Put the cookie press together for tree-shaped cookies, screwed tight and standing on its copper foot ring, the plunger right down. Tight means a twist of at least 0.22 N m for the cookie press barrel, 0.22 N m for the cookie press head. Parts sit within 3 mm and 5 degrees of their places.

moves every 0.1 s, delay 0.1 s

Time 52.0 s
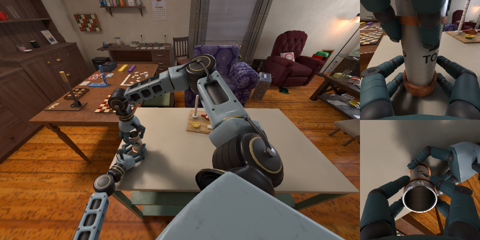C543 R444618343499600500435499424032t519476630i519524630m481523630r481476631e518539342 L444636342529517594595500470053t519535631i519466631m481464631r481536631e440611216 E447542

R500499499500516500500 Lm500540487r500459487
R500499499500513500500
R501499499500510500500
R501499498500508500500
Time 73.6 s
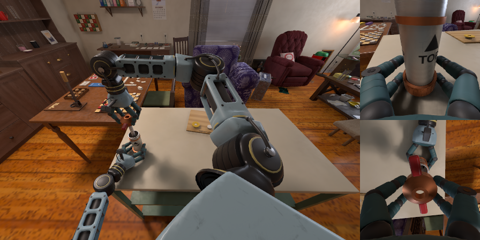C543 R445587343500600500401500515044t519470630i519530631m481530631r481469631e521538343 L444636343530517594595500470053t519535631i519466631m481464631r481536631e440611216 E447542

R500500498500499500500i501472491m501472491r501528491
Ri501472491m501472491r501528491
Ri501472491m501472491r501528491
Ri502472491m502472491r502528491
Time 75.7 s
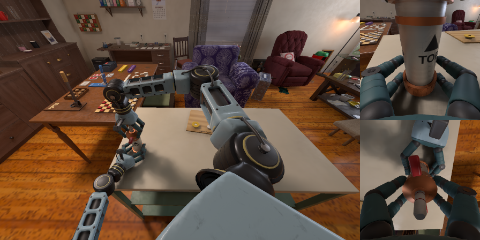C543 R444609343500600500400500505044t519470630i519530631m481530631r481469631e520546344 L444636342530517594595500470053t519535631i519466631m481464631r481536631e440611216 E447542

Ri502472491m502472491r502528491
Ri502472491m502472491r502528491
R500500499500503500500i502472491m502472491r502528491
R500501499500515500500i502472491m502472491r502528491
R500501499500531500500i502472491m502472491r502528491e498495499
R500501499500550500500i502472491m502472491r502528491
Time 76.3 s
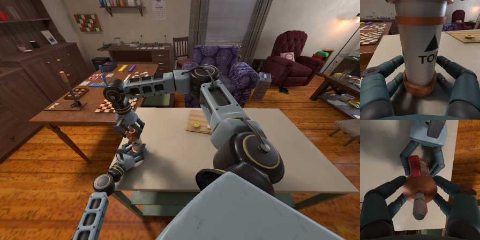C543 R444609343500600500401500513044t519470630i519530631m481530631r481469631e520546344 L444636343530517594595500470053t519535631i519466631m481464631r481536631e440611217 E447542

R500501499500563499500i502472491m502472491r502528491
R500501499500572500500i502472491m502472491r502528491
R500501499500575500500i502472491m502472491r502528491
R500501499500577500500i502472491m502472491r502528491
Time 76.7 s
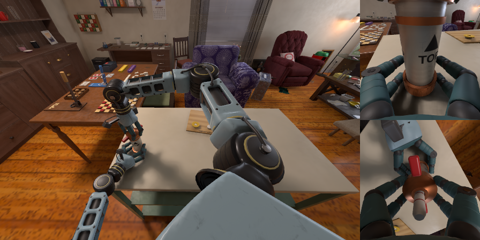C543 R444609343500600500429500571044t519470630i519530631m481530631r481469631e520545344 L444636343530517594595500470053t519535631i519466631m481464631r481536631e440611217 E447542

R500501499500577500500i502472491m502472491r502528491e498496499
R500501499500578500500i502472491m502472491r502528491
R500501499500578500500i502472491m502472491r502528491
R500501499500577500500i502472491m502472491r502528491
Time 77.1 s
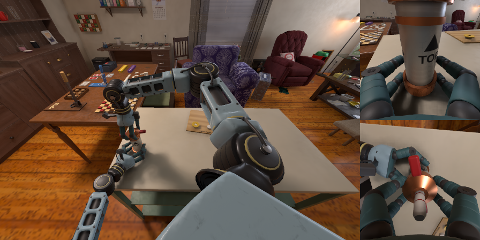C543 R444609343500600500504500600044t519470630i519530631m481530631r481469631e520544344 L444636343530517594595500470053t519535631i519466631m481464631r481536631e440611217 E447542

R500501499500577500500i502472491m502472491r502528491
R500501499500577500500i502472491m502472491r502528491e498496499
R500501499500578500500i502472491m502472491r502528491
R500501499500578500500i502472491m502472491r502528491
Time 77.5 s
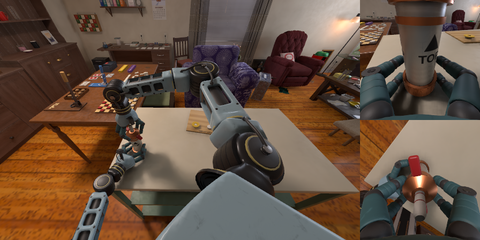C543 R444609343500600500577500564044t519470630i519530631m481530631r481469631e520544344 L444636343530517594595500470053t519535631i519466631m481464631r481536631e440611217 E447542

R500501499500578500500i502472491m502472491r502528491
R500501499500577500500i502472491m503472491r503528491e499496499
R500501499500577500500i503472491m503472491r503528491
R500501499500577500500i503472491m503472491r503528491
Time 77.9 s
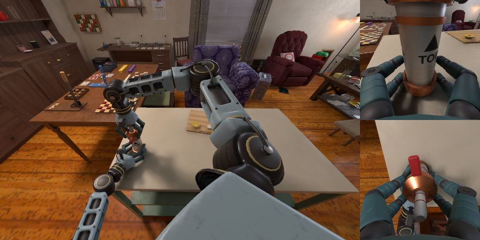C543 R444609343500600500599500486044t519470630i519530631m481530631r481469631e520543344 L444636343530517594595500470053t519535631i519466631m481464631r481536631e440611217 E447542

R500501499500577500500i503472491m503472491r503528491e497494498
R500501499501578500500i503472491m503472491r503528491
R500501499501578500500i503472491m503472491r503528491
R500501499500578500500i503472491m503472491r503528491
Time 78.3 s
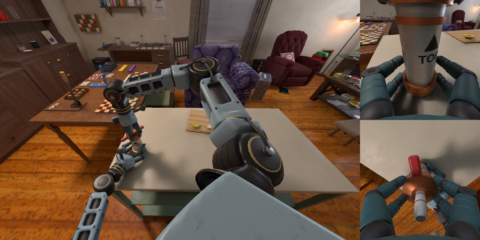C543 R444609343500600500557500418044t519470630i519530631m481530631r481469631e519540343 L444636343530517594595500470053t519535631i519466631m481464631r481536631e440611217 E447542

R500501499500577500500i503472491m503472491r503528491
R500501499500577500500i503472491m503472491r503528491
R500501499500577500500i503472491m503472491r503528491e497494498
R500501499500577500500i503472491m503472491r503528491 L500499498
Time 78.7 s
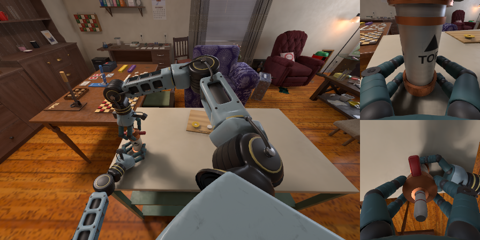C543 R444609343500600500477500403044t519470630i519530631m481530631r481469631e519539343 L444636343530517594595500470053t519535631i519466631m481464631r481536631e440611217 E447542

R500501499500576500500i503472491m503472491r503528491
R500501499500570500500i503472491m503472491r503528491
R500501499500559500500t499513498i502478494m502478494r502522494
R500501499500540500500t500504500i501492499m501492499r501508499
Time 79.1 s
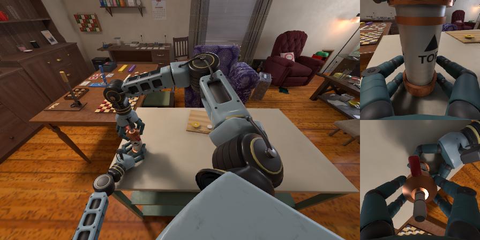C543 R444609343500600500415500448044t519470630i519530631m481530631r481469631e519538342 L444636343530517594595500470053t519535631i519466631m481464631r481536631e440611217 E447542

R500501499500523499500t500499500i500501500m500501500r500499500
Rt500497500i500503500m500503500r500497500
Ri500503500m500503500
hold
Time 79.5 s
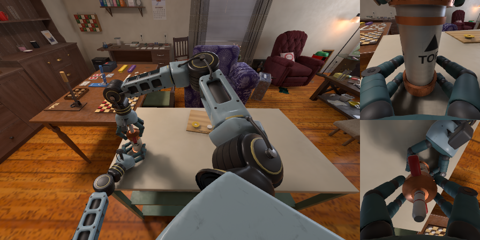C543 R444609343500600500404500472050t519467630i519533631m481533631r481467631e519537342 L444636342530517594595500470053t519535631i519466631m481464631r481536631e440611216 E447542

R501498499
R501492498
R501485498500497501500
R500482498500486501500
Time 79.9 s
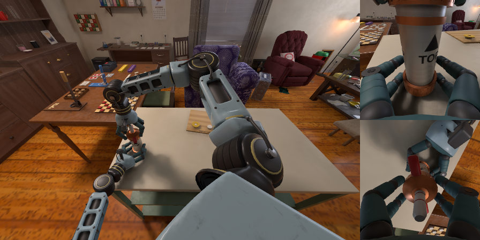C543 R444609343500600500404500473052t519466630i519534631m481534631r481466631e519537342 L444636342530517594595500470053t519535631i519466631m481464631r481536631e440611216 E447542

R500483499500472500500e501494498
R500488499501453500500
R500493499501438500500m500501500r500499500
R500496498500428500500t500499500i500501500
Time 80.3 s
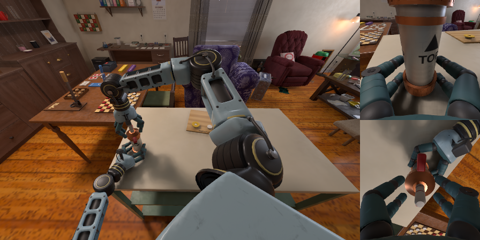C543 R444604343500600500418500443052t519466630i519534631m481534631r481466631e520535342 L444635342530517594595500470053t519535631i519466631m481464631r481536631e440611216 E447542

R501498499500424500500
R501499499500422500500
R500500498500422500500e499504501
R500500498501422500500
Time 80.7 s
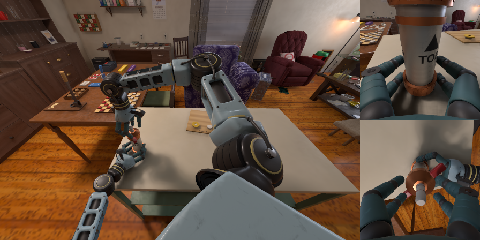C543 R444603343500600499485499401053t519465630i519535631m481535631r481465631e520537342 L444635342530517594595500470053t519535631i519466631m481464631r481536631e440611216 E447542

R500499498501422500500
R500499499501422500500
R501499499500422500500
R501499499500422500500
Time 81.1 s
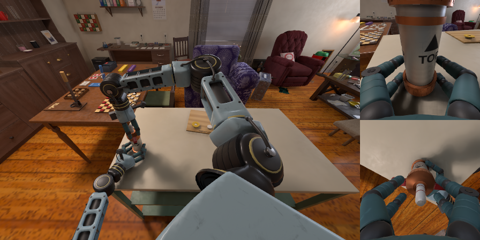C543 R444603343500600500564500423053t519465630i519535631m481535631r481465631e520539343 L444636342530517594595500470053t519535631i519466631m481464631r481536631e440611216 E447542

R501500499500421500500e499504501
R500499498500421500500
R500499498500421500500
R500499498500422500500
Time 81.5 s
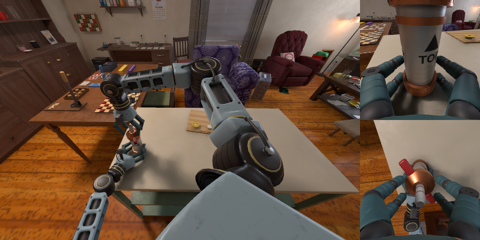C543 R444604343500600500600500498053t519465630i519535631m481535631r481465631e520541343 L444636342530517594595500470053t519535631i519466631m481464631r481536631e440611216 E447542

R500499499500422500500
R501499499500422500500e499502500
R501499499500422500500
R500499498500421501500
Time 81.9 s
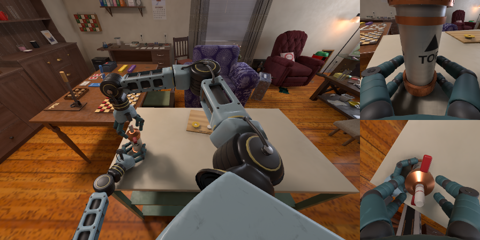C543 R444604343501600500568500574053t519465630i519535631m481535631r481465631e520542344 L444636342530517594595500470053t519535631i519466631m481464631r481536631e440611216 E447542

R500499498500421500500
R500500499500422500500
R500499499500422500500e498502500
R501500499500422500500
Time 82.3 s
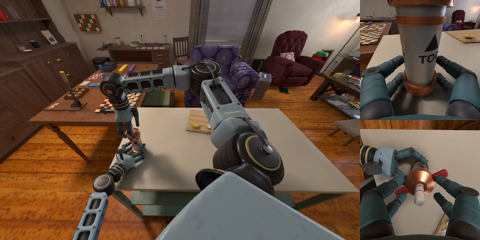C543 R444603343500600500489500599053t519465630i519535631m481535631r481465631e521543344 L444635342530517594595500470053t519535631i519466631m481464631r481536631e440611216 E447542

R501499499500422500500
R500499498500422500500
R500500499500424500500
R500503499500434500500
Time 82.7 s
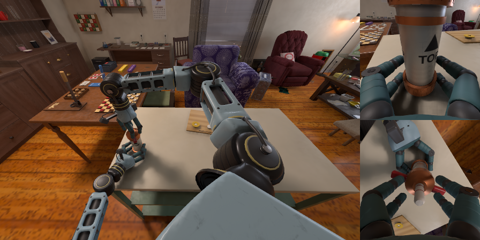C543 R444603343500600500418500558053t519465630i519535631m481535631r481465631e521544344 L444635342530517594595500470053t519535631i519466631m481464631r481536631e440611216 E447542

R501507499500449500500e497502500
R500513498500468500500e497502500
R500518498500483500500t500505500i500495500m500495500r500505500e496504500
R500515498e499507501
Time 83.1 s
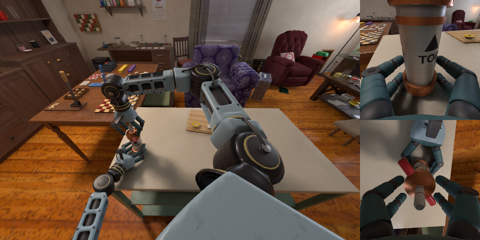C543 R444606343500600500400500508053t519465630i519535631m481535631r481465631e521545344 L444635342530517594595500470053t519535631i519466631m481464631r481536631e440611216 E447542

Rm500495500e499506501
Rt499503500i500494499m500494499r500506499
Rt499514497i500479495m500479495r500522495
Rt500523494i500465488m500465488r500535488
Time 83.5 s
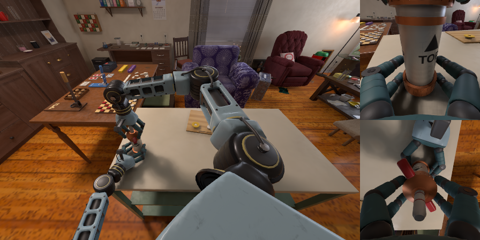C543 R444610343500600500400500504048t519468631i519532631m481532631r481468631e520547345 L444636342530517594595500470053t519535631i519466631m481464631r481536631e440611216 E447542

Rt500526492i500461485m500462485r500539485
Rt500524493i500463486m500464486r500537486
Rt499522493i500466487m500467487r500534487
Rt499520495i500469489m500469489r500532489
Rt499519495i500470490m500471490r500530490
Rt499518496i500471491m500472491r500529491
Ri500472491r500528491
R500501499500503500500m500473491
R500501499500516500500t499517496i500473492
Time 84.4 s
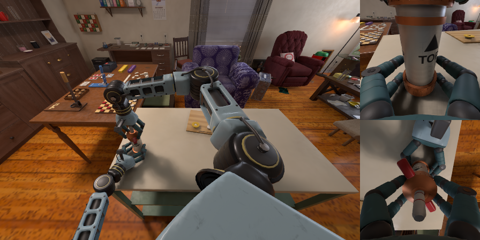C543 R444610343500600500400500503044t520470630i519530631m481530631r481469631e520548345 L444636342530517594595500470053t519535631i519466631m481464631r481536631e440611217 E447542

R500501499500532500500r500527492
R501501499500550500500m500474492
R500501499500564500500e498497499
R500501499500572500500
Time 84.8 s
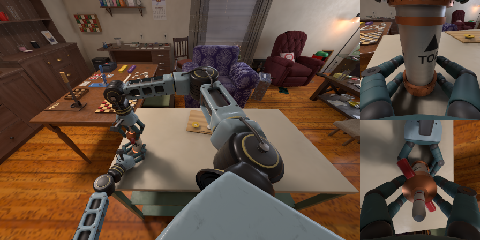C543 R444610343500600500404500529045t520470630i519530631m481530631r481469631e520548345 L444636342530517594595500470053t519535631i519466631m481464631r481536631e440611217 E447542

R500501499500576500500
R500501499500577500500
R500501499500578500500e497496499
R500501499500578500500
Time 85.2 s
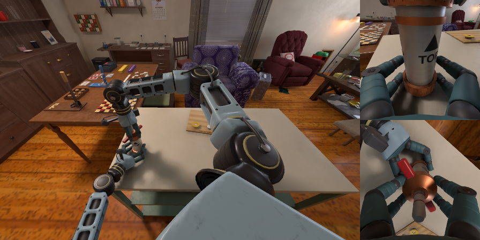C543 R444609343500600500453500588044t520470630i519530631m481530631r481469631e520546344 L444636342530517594595500470053t519535631i519466631m481464631r481536631e440611216 E447542

R500501499500578500500
R500501499500578500500
R500502499500578500500
R500502499500578500500e498496499
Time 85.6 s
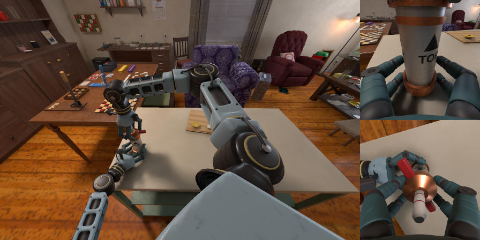C543 R444609343500600500533500594044t520470630i519530631m481530631r481469631e520545344 L444636342530517594595500470053t519535631i519466631m481464631r481536631e440611216 E447542

R500501499500578500500
R500501499500578500500
R500501499500578500500
R500501499500578500500
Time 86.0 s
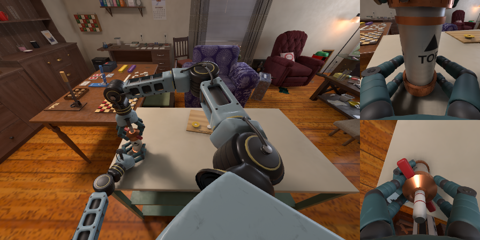C543 R444609343500600500592500539044t519470630i519530631m481530631r481469631e520544344 L444635343530517594595500470053t519535631i519466631m481464631r481536631e440611217 E447542

R500501499500578500500e497496499
R500501499500579500500
R500501499500578500500
R500502499500578500500
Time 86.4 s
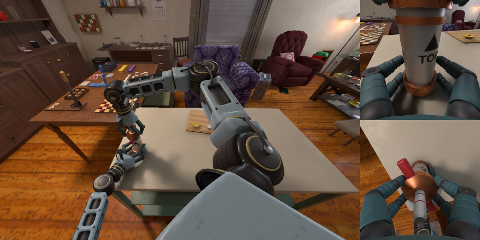C543 R444610343500600500591500458044t519470630i519530631m481530631r481469631e520543344 L444636343530517594595500470053t519535631i519466631m481464631r481536631e440611217 E447542

R500501499500578499500
R500501499500578499500e496494498
R500501499500578500500
R501501499501578500500
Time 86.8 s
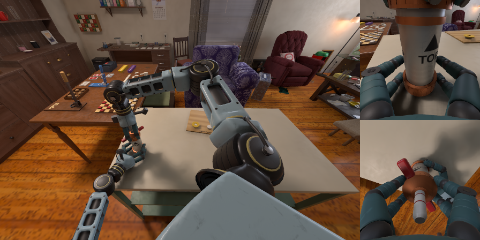C543 R444610343500600500529500404045t519470630i519530631m481530631r481469631e520542344 L444636343530517594595500470053t519535631i519466631m481464631r481536631e440611217 E447542

R501501499500578500500
R501501500500579500500
R500501500500577500500
R500501499500570500500e497495498
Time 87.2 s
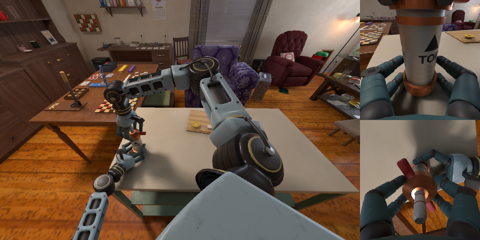C543 R444610343500600500449500414045t519470630i519530631m481530631r481469631e520540343 L444636342530517594595500470053t519535631i519466631m481464631r481536631e440611216 E447542

R500501499500560500500t499513497i501479494m501480494r501521494
R500501499500541500500t500504499i500493499m500493499r500507499
Rt500499500i500501500m500501500r500499500
Rt500497500i500503500m500503500r500497500
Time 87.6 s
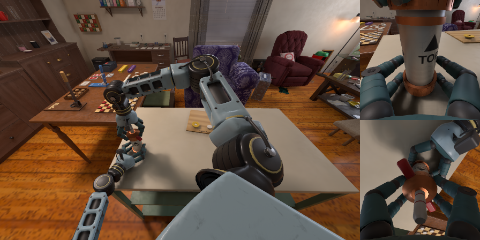C543 R444610343500600500406500465046t519469630i519531631m481530631r481469631e519539343 L444635342530517594595500470053t519535631i519466631m481464631r481536631e440611216 E447542

R500501499500504500500i500503500m500503500
hold
R501499499500499500500t500499500r500499500
R501499498500486500500
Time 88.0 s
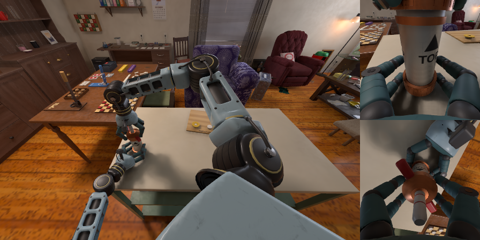C543 R444610343500600500404500473052t520466630i519534631m481533631r481466631e519539342 L444635342530517594595500470053t519535631i519466631m481464631r481536631e440611216 E447542

R501499498500470500500
R500499498500451500500
R500499499500439500500
R500499499500438500500e500504501
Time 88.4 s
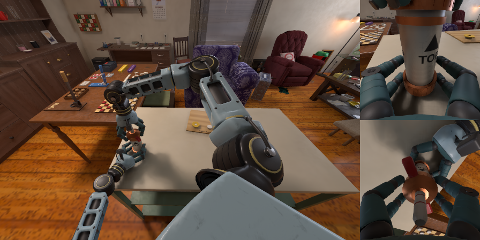C543 R444610343500600500414500449052t520466630i519534631m481534631r481466631e519539343 L444635342530517594595500470053t519535631i519466631m481464631r481536631e440611216 E447542

R501499499501445500500t499505501i500495500m500495500r500505500
R500499499501462500500
Rm500500501
R500500498500491500500t500504499i500493499m500493499r500507499
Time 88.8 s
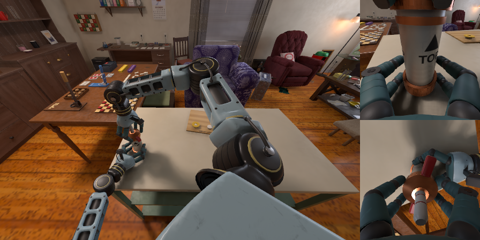C543 R444610343500600500458500409049t519468631i519533631m481532631r481468631e520541343 L444636342530517594595500470053t519535631i519466631m481464631r481536631e440611216 E447542

Rt500514497i500477495m500477494r500521495
Rt500523493i500464487m500463486r500534488
R500499499500501500500t499524492i500463486m500462485r500536486
R501499499500508500500t499522493i500466487m500466487r500534487
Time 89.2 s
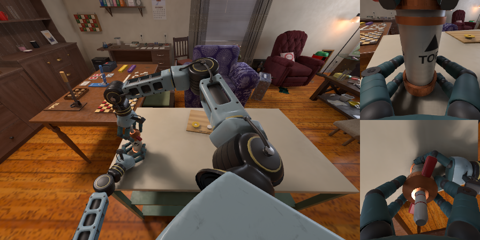C543 R444610343500600500465500406045t519470631i519531631m481530631r481470631e519541343 L444636342530517594595500470053t519535631i519466631m481464631r481536631e440611216 E447542

R501499499500516500500t499520494i500469489m500469489r500531489
R501499499500522500500t499518495i500471491m500471490r500528491
R500499499500525500500t499517495i500472491m500472491r500527491
R500499499500524500500t499517496i500473492m500473492r500526492
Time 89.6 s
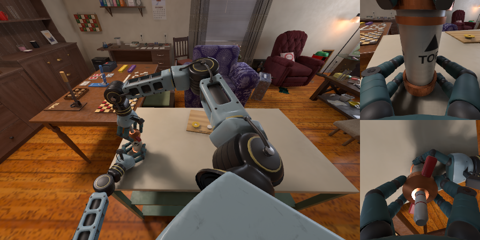C543 R444610343500600500454500411045t519470630i519531631m481530631r481470631e520541343 L444636342530517594595500470053t519535631i519466631m481464631r481536631e440611216 E447542

R500499498500523500500i500474492
R500500498500521500500t500517496e499497499
R500500498500520500500r500525492
R500499499500520500500
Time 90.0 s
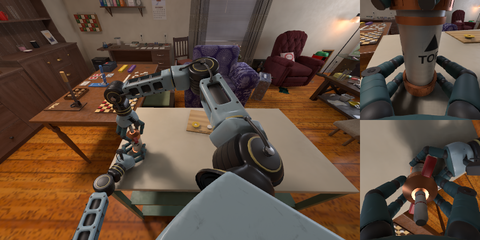C543 R444610343500600500433500426045t519470630i519531631m481531631r481470631e519541343 L444636342530517594595500470053t519535631i519466631m481464631r481536631e440611216 E447542

R500499499500520500500
R500500499501520500500
R500500499501520500500
R501500499500521500500
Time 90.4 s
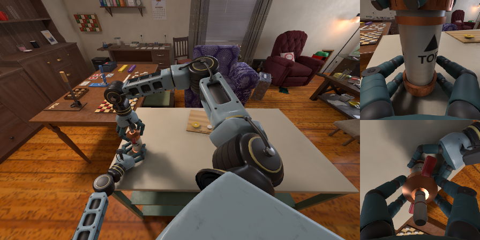C543 R444610343500600500419500442045t519470630i519531631m481530631r481470631e519540343 L444636342530517594595500469053t519535631i519466631m481464631r481536631e440611216 E447542

R500500499500520500500
R500500499500517500500
R500500499500513500500
R500499499500500500500 L500499499500500500500
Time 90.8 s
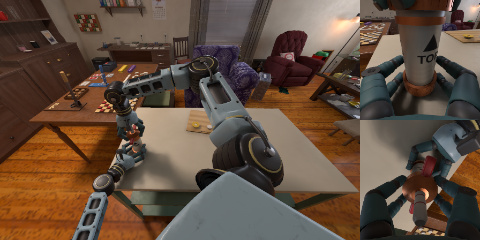C543 R444611343500600500409500459045t519470630i519531631m481531631r481470631e519540343 L444636342531517594595500469053t519535631i519466631m481464631r481536631e440611216 E447542

R500499499500496500500 Lm500541486
hold
hold
hold
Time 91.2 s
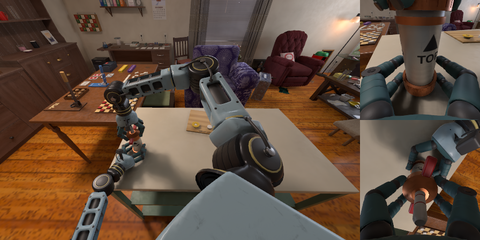C543 R444610343500600500409500459045t520470630i519531631m481530631r481470631e519540343 L444636342531518593595500468053t519535631i519466631m481464631r481536631e440611217 E447542

Rt499515496i500476493m500476493r500523493
Rt500507499i500489498m500489498r500511498
Rt500499500i500501500m500501500r500499500
Rt500497500i500503500m500503500r500497500
Rt500496500i500504500m500504500r500496500
Rt500494500i500506500m500506500r500494500
Rt499494500r500494500
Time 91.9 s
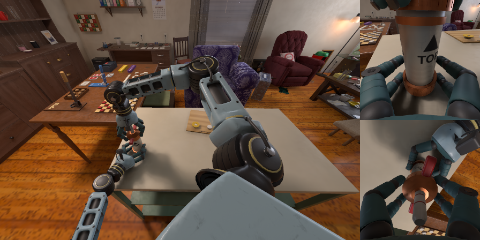C543 R444610343500600500409500459051t520467630i519534631m481533631r481467631e519540343 L444636342531518594595500469053t519535631i519466631m481464631r481536631e440611217 E447542

Rt499497500i500503500r500496500
Rt499498500i500502500r500497500 Lt500503500i500497500m500539488r500462488
R501492498t500490500i500510500m500511500r500490500 Lt500515500i500485500m500528494r500473494
R501483498 Lt500517500i500483500m500523497r500477497
